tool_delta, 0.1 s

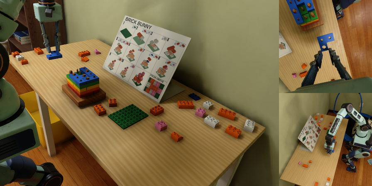R -361 379 945, -1 100 0, -79 0 -61, 27. Base. Camera 539, 4 53 85, 100 -7 0

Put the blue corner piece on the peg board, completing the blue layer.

R517501499500500480490 B500500500
